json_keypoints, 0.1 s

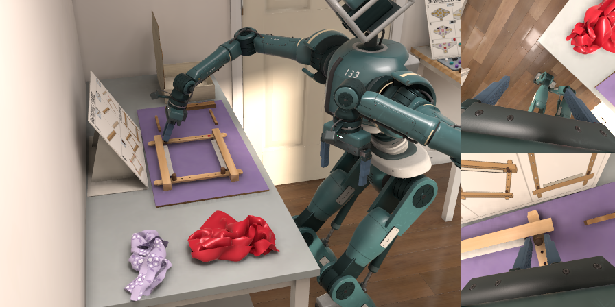R 582 -400 46, 37 -7 -93, -17 -98 0, 23. L 298 337 247, -1 0 -100, 34 -94 0, 110. Base. Camera 951 1355 971, -29 -82 -49, -94 34 -2
{"right": {"points": [537.2, -392.3, 157.2, 585.3, -378.9, 45.9, 577.7, -421.6, 45.9]}, "left": {"points": [298.8, 336.6, 366.8, 320.4, 275.7, 246.6, 275.5, 397.7, 247.0]}, "base": [0.0, 0.0, 0.000]}

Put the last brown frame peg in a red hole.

{"right": {"points": [536.0, -393.9, 167.1, 584.1, -380.5, 55.9, 576.5, -423.2, 55.9]}, "left": {"points": [298.8, 336.8, 366.6, 320.4, 275.8, 246.5, 275.6, 397.9, 246.8]}}
